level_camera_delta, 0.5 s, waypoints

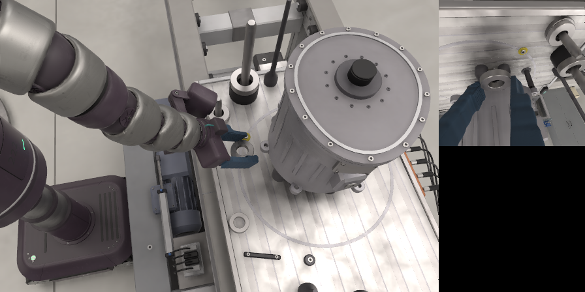R 55 774 376, 55 77 31, -39 -9 91, 55. Camera 906, 0 91 42, 100 0 0

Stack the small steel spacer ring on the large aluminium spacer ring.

R429495667500467500490
